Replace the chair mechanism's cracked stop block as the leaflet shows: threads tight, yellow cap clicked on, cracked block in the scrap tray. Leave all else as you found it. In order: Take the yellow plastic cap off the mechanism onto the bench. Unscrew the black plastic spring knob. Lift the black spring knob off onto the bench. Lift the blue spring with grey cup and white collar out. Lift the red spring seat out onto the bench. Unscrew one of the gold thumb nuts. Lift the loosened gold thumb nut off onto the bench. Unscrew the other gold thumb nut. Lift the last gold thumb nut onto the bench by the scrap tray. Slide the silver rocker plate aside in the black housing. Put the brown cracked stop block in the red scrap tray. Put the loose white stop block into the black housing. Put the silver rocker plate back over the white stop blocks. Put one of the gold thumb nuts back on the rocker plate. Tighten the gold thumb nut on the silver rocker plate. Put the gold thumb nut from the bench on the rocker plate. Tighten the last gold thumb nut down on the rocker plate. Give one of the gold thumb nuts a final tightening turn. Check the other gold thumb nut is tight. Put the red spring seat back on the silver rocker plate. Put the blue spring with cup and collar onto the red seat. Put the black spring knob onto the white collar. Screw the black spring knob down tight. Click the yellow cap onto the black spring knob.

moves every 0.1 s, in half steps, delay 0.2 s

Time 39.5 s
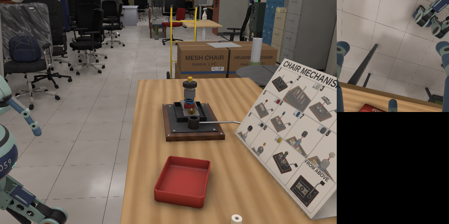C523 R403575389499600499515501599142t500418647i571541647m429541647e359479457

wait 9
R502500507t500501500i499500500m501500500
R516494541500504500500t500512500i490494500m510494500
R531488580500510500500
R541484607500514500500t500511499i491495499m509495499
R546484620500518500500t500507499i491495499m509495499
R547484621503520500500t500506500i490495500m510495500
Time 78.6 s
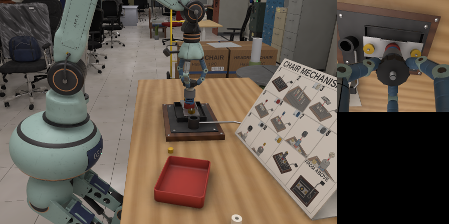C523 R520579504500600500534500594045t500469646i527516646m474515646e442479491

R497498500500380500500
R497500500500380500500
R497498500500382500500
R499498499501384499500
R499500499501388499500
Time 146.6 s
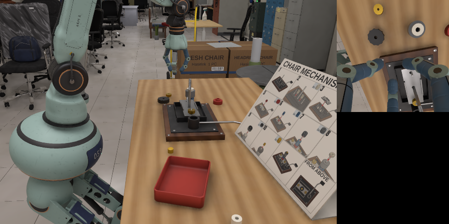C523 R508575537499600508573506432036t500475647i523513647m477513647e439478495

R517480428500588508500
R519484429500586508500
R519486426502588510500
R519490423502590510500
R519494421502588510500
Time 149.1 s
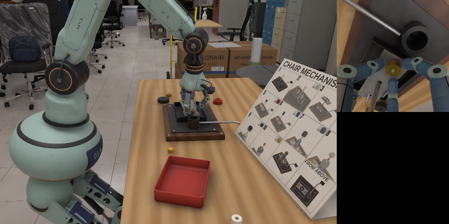C523 R521600489499599516400500490032t500477647i521512647m479512647e453484486

R500500503489494497500t500506500i495497500m504498500
R499500501496484499500t500500499i499500499m504498500
R497500500499446496500t500503498i496498498m502499499
R500502500500406492500t500508496i491494495m508496496
R500500500501388490500t500513495i486491493m513494493
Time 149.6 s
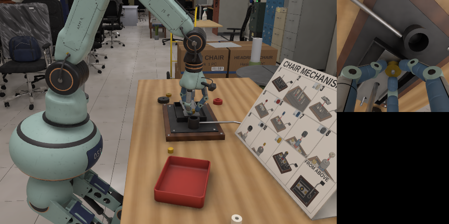C523 R521600489499600508402501478024t500480647i517510647m482510647e453484488

R500500500503384489500t500515494i483488491m518492491
R500500500503386489500m517493491
R499498499500384489500
R500500500500386489500i484487491
R500500500501386490500t500514493i484487490m516494492
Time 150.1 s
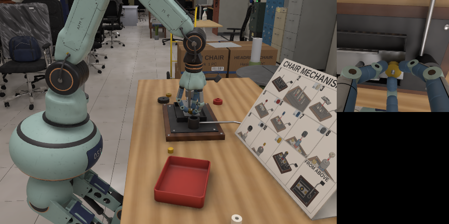C523 R521600489500600509470508405021t500482647i516510647m483508646e453484488

R501500499501384490500
R501500499501384490500
R501500499503386489500
R501500501503384489500
R501500501501384487500m516495493
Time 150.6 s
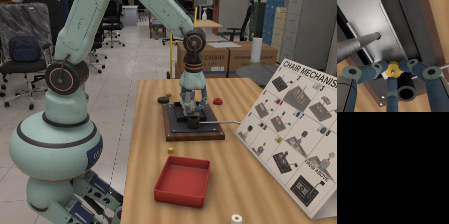C523 R521600489499600508570507429021t500482647i516510647m484508645e453484488

R501500501500384489500
R501500501500384489500
R501500501501386490500
R501500501503384489500i483486489
R501500501503384489500
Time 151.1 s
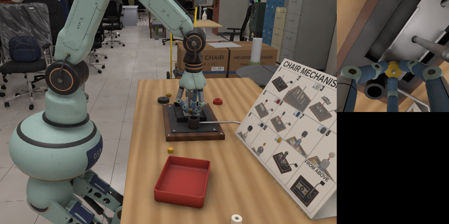C523 R521600489500600508596498528021t500482646i517510647m484509645e453484488

R500500503501384490500
R500500503501384490500
R500500503503384489500
R499500501503384489500
R499500501500382489500
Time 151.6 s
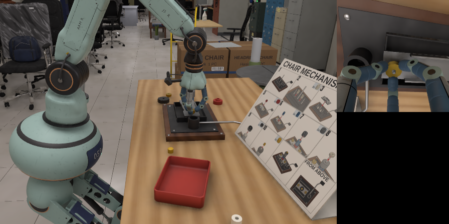C523 R521600489499600509521492597021t500483646i517510647m484509646e453484488

R499500501500384489500
R499500501501386490500
R499500501503394491500
R497500500503432494500
R497502500500474497500
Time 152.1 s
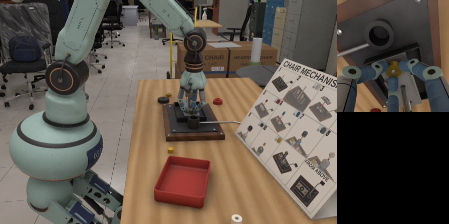C523 R521600489500600508431494572021t500483646i517510647m484510646e453484488

hold
hold
R497500500504504501500t500509496i487489492m513495494
R497498500506514503500t500503499i495496498m504498498
R499498499507552507500t500499500i501501500m499501500
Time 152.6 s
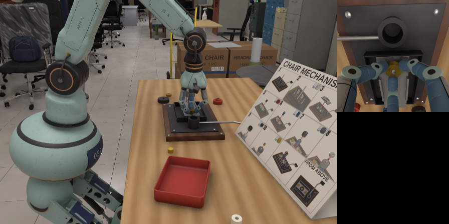C523 R521600489500600508412496547021t500482646i517509647m484509646e453484488

R499496499507594513500t500498500i502502500m497502500
R499496499506614517500t500496499i504503499m495503500
R499496499505614518500t500494499i506504499m494503500
R500498500503616520500t500494500i504503500
R501500499500614520500t500497501
